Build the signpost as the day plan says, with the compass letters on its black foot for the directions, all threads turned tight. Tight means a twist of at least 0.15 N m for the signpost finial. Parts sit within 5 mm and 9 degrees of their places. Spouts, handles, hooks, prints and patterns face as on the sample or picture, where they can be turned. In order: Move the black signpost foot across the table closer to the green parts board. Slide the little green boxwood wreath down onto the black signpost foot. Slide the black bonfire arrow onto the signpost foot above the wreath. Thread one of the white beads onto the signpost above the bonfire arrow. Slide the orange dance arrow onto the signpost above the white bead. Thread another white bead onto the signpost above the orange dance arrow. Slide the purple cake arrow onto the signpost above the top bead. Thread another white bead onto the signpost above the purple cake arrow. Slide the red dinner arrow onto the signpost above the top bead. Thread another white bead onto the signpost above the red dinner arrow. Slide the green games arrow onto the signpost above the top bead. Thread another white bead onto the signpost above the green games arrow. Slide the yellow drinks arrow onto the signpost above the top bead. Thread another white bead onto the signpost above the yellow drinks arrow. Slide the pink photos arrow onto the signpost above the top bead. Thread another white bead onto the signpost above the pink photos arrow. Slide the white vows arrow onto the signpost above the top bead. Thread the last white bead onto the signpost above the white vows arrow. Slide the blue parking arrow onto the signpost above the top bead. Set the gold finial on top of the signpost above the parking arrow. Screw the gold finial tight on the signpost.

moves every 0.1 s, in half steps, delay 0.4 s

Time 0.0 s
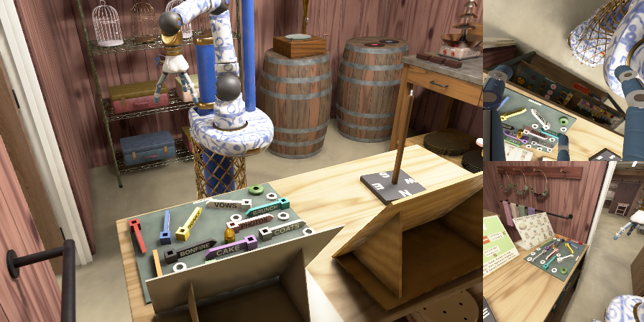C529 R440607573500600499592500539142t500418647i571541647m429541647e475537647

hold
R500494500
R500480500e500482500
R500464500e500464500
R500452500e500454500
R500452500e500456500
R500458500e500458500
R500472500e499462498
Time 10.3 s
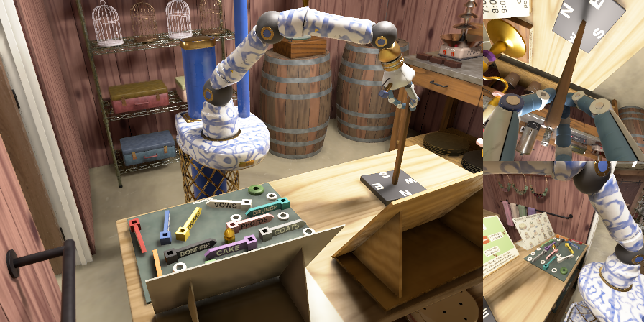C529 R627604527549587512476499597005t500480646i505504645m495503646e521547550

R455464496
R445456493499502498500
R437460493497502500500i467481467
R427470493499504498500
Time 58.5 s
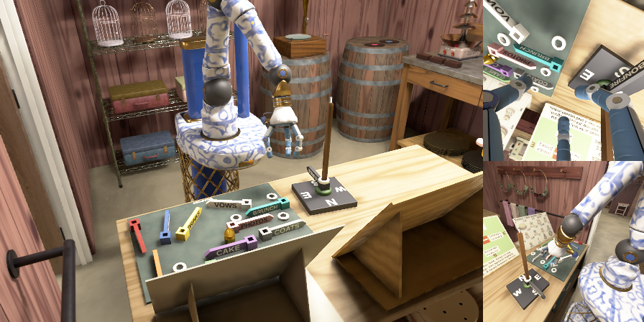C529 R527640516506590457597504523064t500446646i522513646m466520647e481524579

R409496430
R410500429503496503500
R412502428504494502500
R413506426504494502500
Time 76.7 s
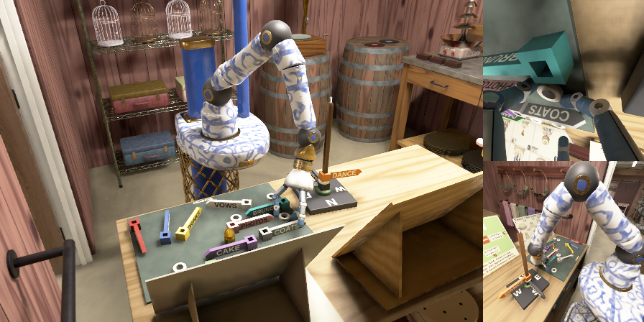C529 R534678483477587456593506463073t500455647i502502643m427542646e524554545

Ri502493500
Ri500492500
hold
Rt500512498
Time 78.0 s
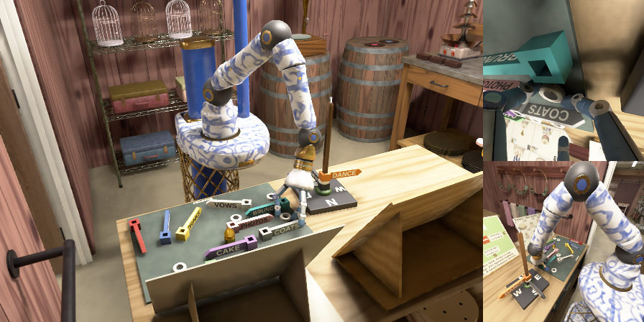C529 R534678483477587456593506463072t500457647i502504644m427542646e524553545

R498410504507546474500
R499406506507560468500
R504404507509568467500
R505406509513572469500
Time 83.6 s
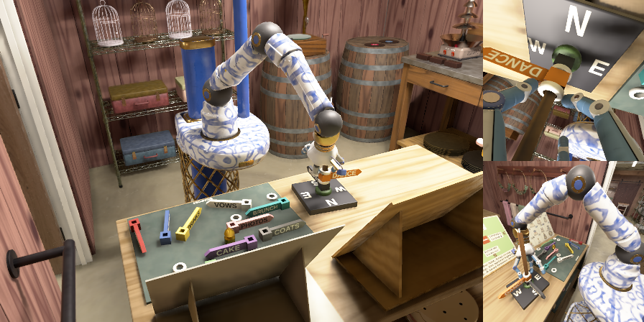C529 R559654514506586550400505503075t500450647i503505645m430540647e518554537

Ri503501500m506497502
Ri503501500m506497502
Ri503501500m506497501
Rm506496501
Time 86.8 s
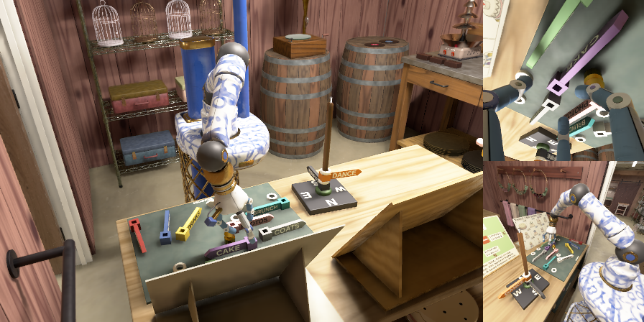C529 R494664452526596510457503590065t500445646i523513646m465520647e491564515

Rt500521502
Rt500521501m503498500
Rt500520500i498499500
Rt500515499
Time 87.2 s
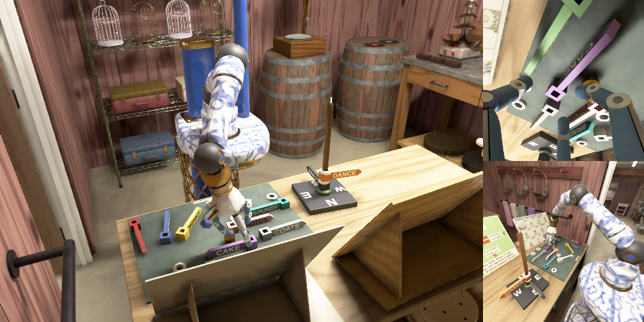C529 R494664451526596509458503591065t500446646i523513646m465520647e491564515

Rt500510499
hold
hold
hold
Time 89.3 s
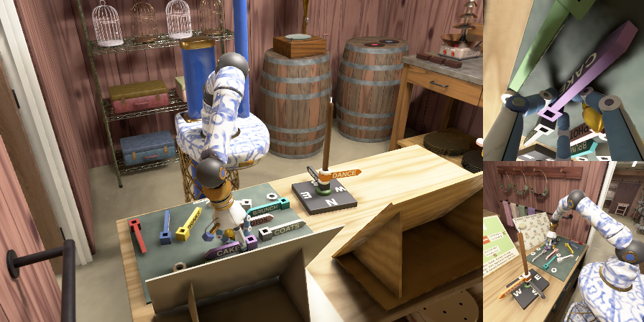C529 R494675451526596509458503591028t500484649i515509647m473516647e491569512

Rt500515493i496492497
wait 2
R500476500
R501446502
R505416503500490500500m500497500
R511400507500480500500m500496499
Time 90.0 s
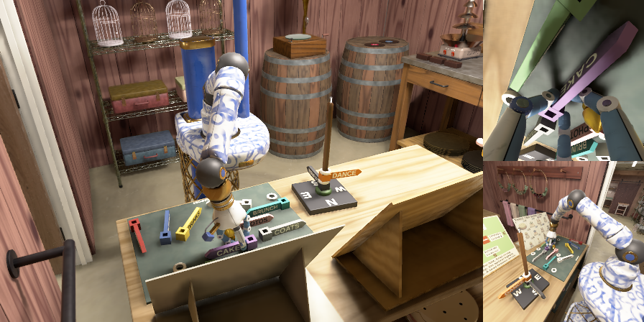C529 R494675451526596509458503591025t500486649i514509648m475516647e491569512

R517392512501470502500m500494499
R525390518501466502500t500512494m502491498
R533392524501464502500t500512495m503490498
R539396528502464499500m505490497
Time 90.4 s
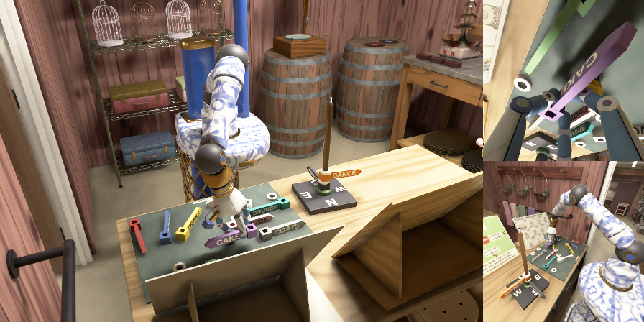C529 R495660452525596510452504588025t500486649i514510648m475517647e491561516

R544400534502462499500
R548402536502462499500
R553406539501464502500
R557410541501464502500
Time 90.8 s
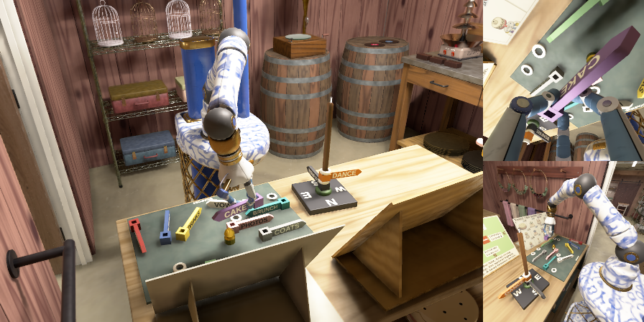C529 R501638457521597515432503573025t500486649i513510648m474514647e493552524

R563414544502464499500
R564418546502464499500
R566424549502464499500
R572426552502464499500
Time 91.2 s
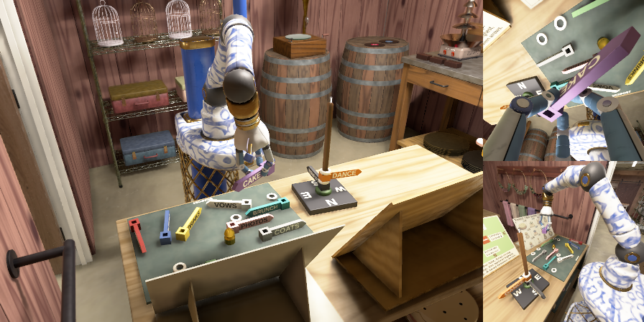C529 R511618465516597520415503552025t500485649i513510648m474514647e495545533

R573432554503464500500
R576438557501464502500
R580444559500464500500
R582450562502464499500
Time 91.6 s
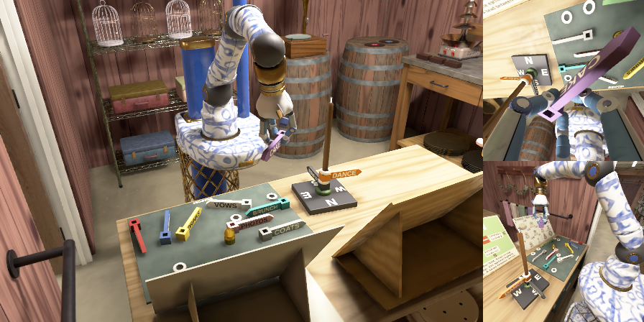C529 R525602476511597523404503529025t500485649i513510648m474514647e498541540

R585456562502464499500
R587464565502464499500
R587474565502466499500
R585484565500466500500
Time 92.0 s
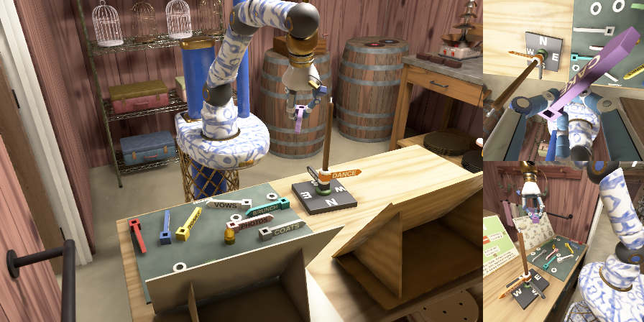C529 R541589488503597525400503503025t500485649i513510648m474514647e503540544

R572494552500472500500
R552498538502480499500
R527500520502490499500
hold
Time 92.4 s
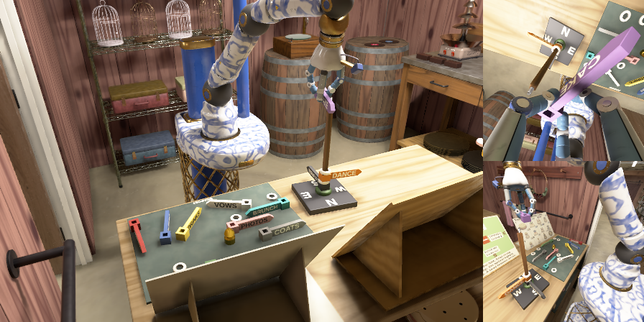C529 R558584502497597525403503477025t500485649i513510648m474514647e511542548

hold
hold
hold
hold
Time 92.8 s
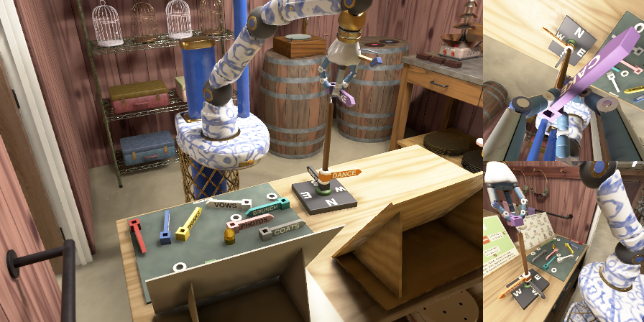C529 R565583507495597525405503468025t500485649i513510648m474514647e515544548

R497512500501496494500
R496526498498492488500
R496532498500494490500
R497532500
R502530499
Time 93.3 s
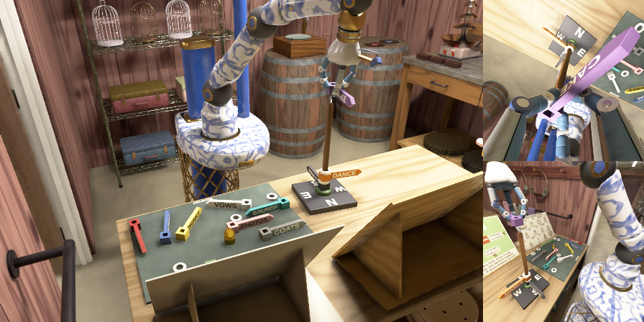C529 R565584507495597525405504468025t500485649i513510648m474514647e514543549

R501524502
R498522501
R500526500
R500540500
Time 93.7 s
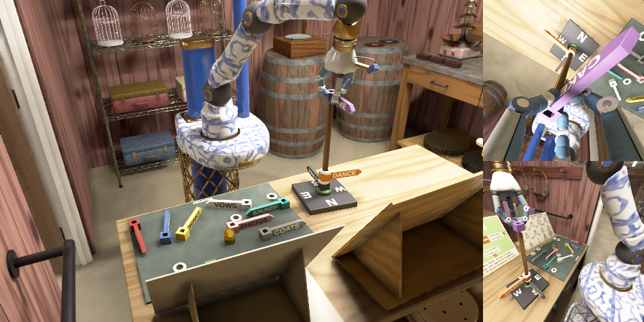C529 R565590507499597525407509465025t500485649i513510648m474514647e511540551

R500558500
R500574500
R500586500
R500590500
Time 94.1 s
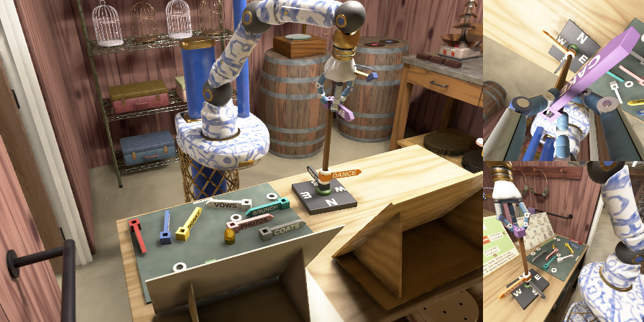C529 R565596507499597525407509465025t500485649i513510648m474514647e511540551

R500592500
R500592500
R500590500
R500592500
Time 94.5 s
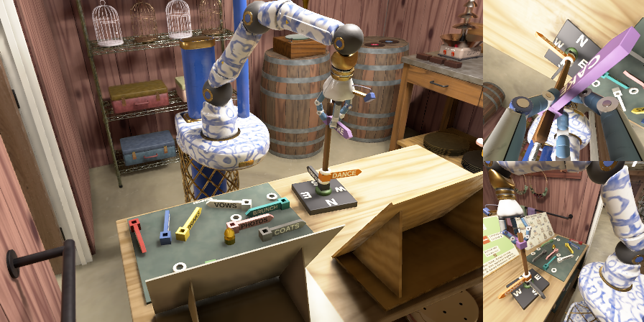C529 R565612507499597525407508465025t500485649i513510648m474514647e512541551

R500588500
R500576500
R499560498
R499542498
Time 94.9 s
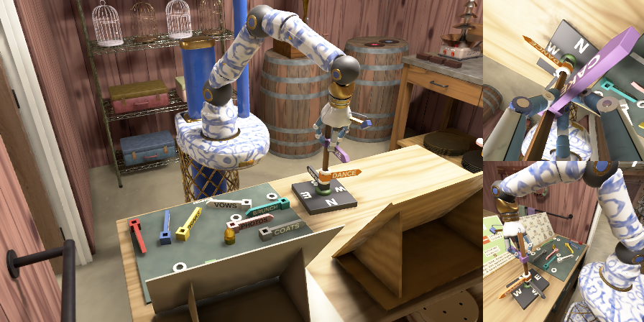C529 R565632507499597525407508465025t500485649i513510648m474514647e516545548

R500528500
R500512500
hold
hold
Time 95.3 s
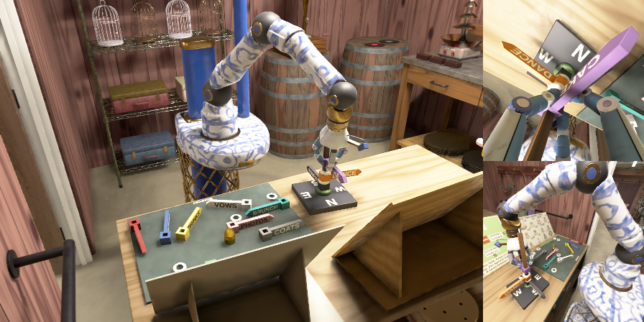C529 R565647507499597525407508465025t500485649i513510648m474514646e519549545

hold
hold
Rt500507498i498495499m502496499
Rt500501500i499500500m501500500
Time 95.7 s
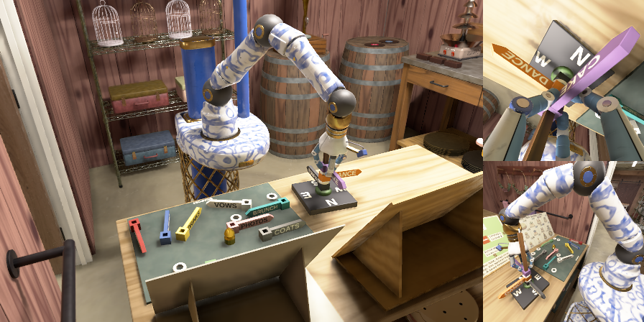C529 R565649507499597525407509465025t500485649i513510648m474514646e519549545

Rt500499500i501501500m499500500
R502496499t500499499i502501500m498501500
R503480487t500498499i503501500m498501500
R500462472t500498499i503501500m497501500
R478456464503504503500t500490498i508503499m493504500
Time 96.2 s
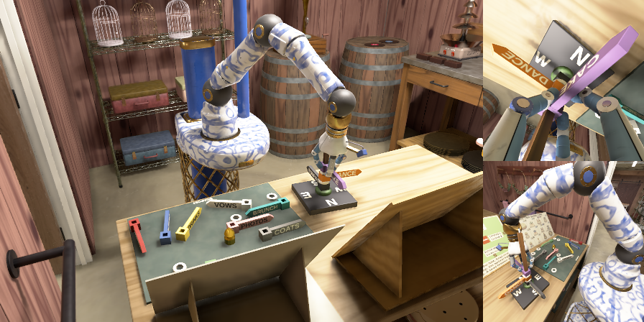C529 R565649507499597525407509465027t500484650i513511648m474515647e519549545

R450464468507510502500t500485498i511504499m489507500
R420494488511514504500t500485498i513505499m488507500
R401524509514518504500t500491499i509503499m493505500
R397544523517520504500t500497500m498501500
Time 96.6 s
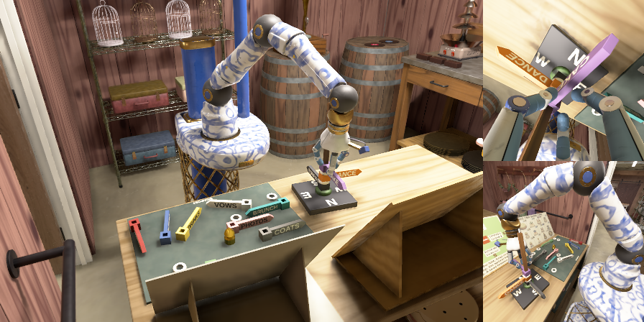C529 R564643502499597526406508466035t500480649i517513648m470516647e518549544

R398550527517520504500m502499500
R400554530515520503500t500501500m503498500
R403558530515520503500m504498499
R408560529515520503500m504498499
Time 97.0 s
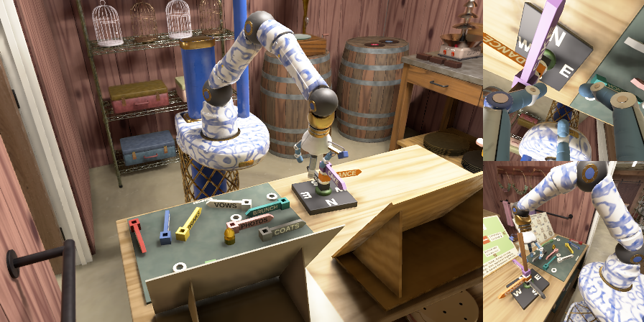C529 R546646503500594534403508478060t500465647i529517647m460523647e511546541

R411562527515518503500m504498500
R426556520511516501500m504498500
R445544515508512501500m505498500
R471524509m505498500
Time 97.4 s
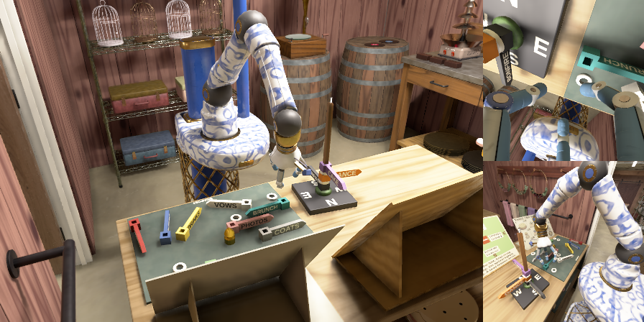C529 R526658509505590544401508494057t500466647i530517646m464521646e505546537

R491508502501502502500m503498500
hold
hold
Rt500489499i492495500m494503500
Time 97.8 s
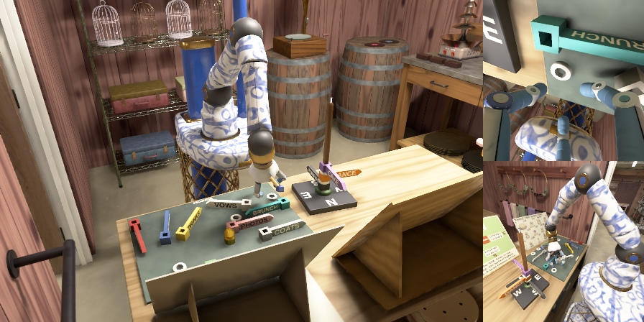C529 R514667512508586550400508503054t500466647i530517646m469518646e501549531

Rt500478500i491495502
Ri491495502
Ri489494500
Ri487493497
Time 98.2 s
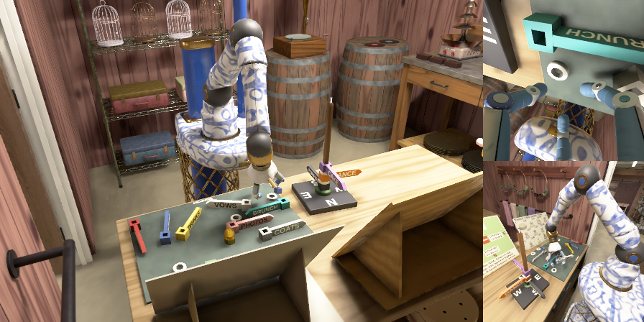C529 R514667512508586550400507504054t500464647i528516646m469518646e502550531

Ri486492496
Ri487492495
Ri491495497
hold
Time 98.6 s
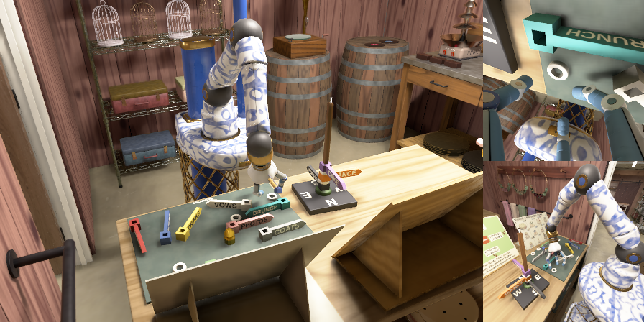C529 R514667512508586550400507503060t500445647i515509647m464520646e502550531

hold
R500526500
R500552500
R500554500
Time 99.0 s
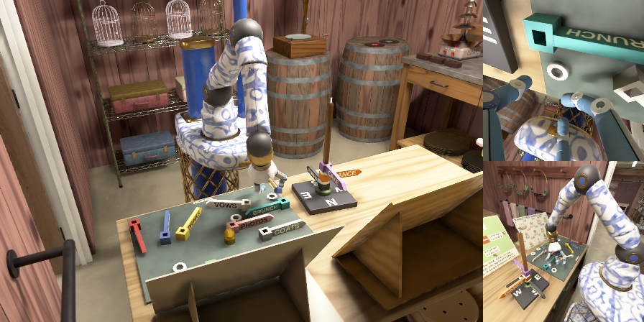C529 R514667512508586550400507503051t500444647i503502643m464520646e502550531

R500538500
R498520501
hold
hold
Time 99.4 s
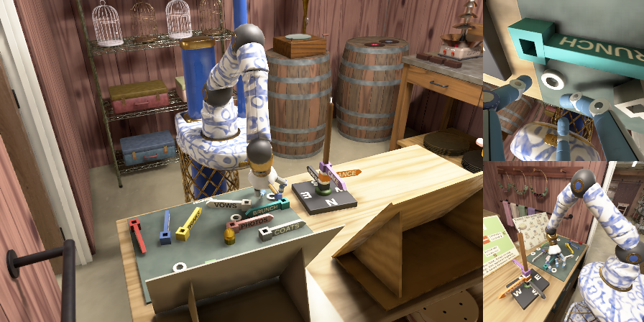C529 R514675512508586550400507503051t500444647i502501643m464520646e503554526

Rt500499499i502501501
Rt500512499i503501501
Rt500514499
Rt500512500i504502502
Rt500511500i505501503
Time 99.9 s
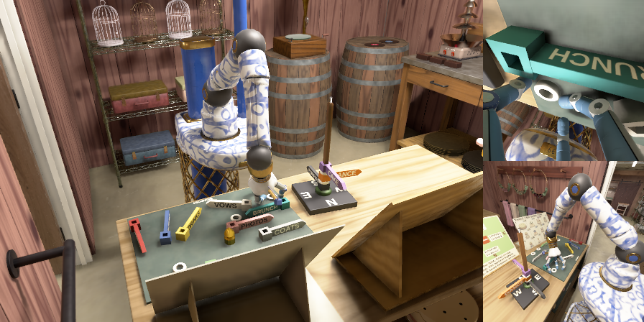C529 R514678512508586550400507503050t500444647i501501642m464520646e503556525

Rt500511500
Rt500510499i504499502
Ri504498502
Ri503497502
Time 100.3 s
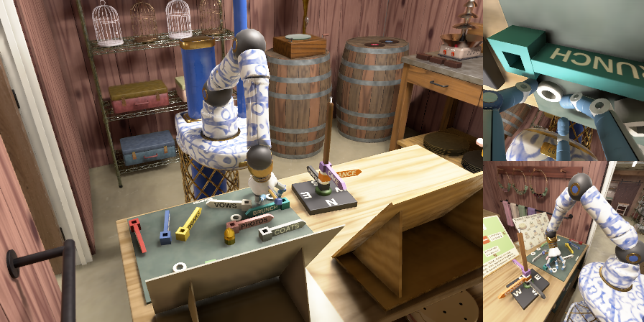C529 R514678512508586550400508503044t500454647i502502643m464520646e503556525

Ri503495501
hold
hold
Ri500499499
R498500501
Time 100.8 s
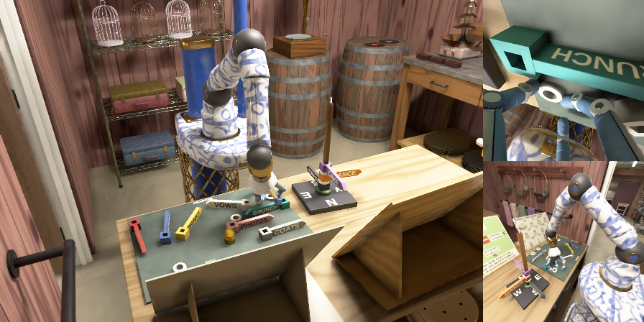C529 R514678512508586550400508503043t500456647i502502643m464520646e503556525

R498496501i500499500
R497488500t500507499
R500468500t500505499i500495499
R502448499
R503424497500502500500
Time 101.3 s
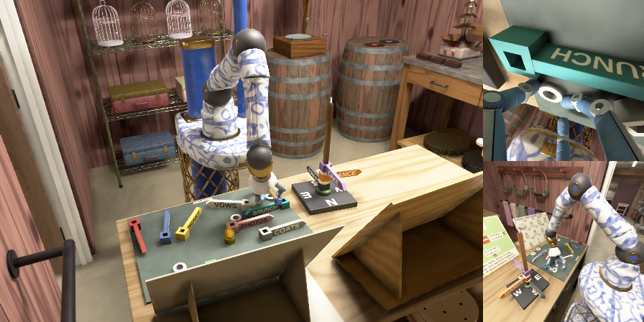C529 R514677512508586550400508503043t500457647i502504643m464520646e503556526

R506406498500506500500
R510396497502508499500
R514394499503510500500
R519394498503512500500
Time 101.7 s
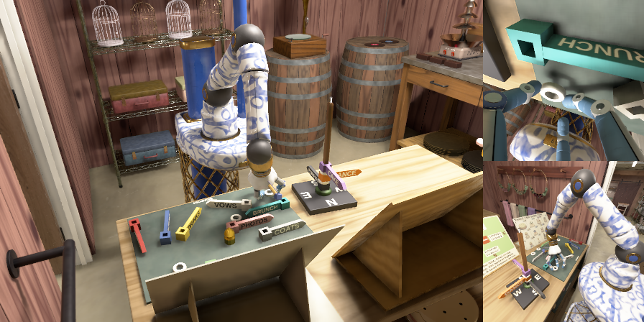C529 R514670512508587549400507504044t500458647i503505644m464520646e502549531

R523396499501510502500
R527396501500510500500
R530396501502510499500
R532398505503510500500
